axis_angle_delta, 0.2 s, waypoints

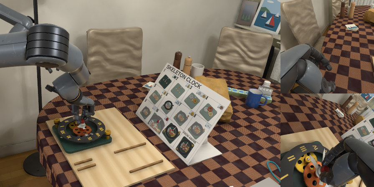R 470 -186 91, 1 -2 -100, 94 33 0, 12, tips 17 31 124, 25 60 125, 6 59 125, -13 40 66. L 496 167 175, 18 -51 -84, -87 -48 10, 13, tips 16 -26 123, 25 -67 125, 6 -43 74, -13 -40 67. Base. Camera -12 -1092 736, 59 68 -44, 79 -61 11

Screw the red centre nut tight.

right position: 0.0 0.1 -0.1; rotation: 0.00 -0.01 -1.00 23.2; gripper: 0.0; thumb: 0.2 1.9 -0.6; index: 0.0 -0.9 -0.4; middle: 0.0 -0.7 -0.4; ring: 0.0 0.0 -0.2
left position: 0.0 0.0 0.0; gripper: 1.4; thumb: 0.0 0.0 0.0; index: -0.1 0.0 0.0; middle: 0.0 0.0 0.0; ring: 0.0 0.0 0.0
base: 0.0 0.0 0.0
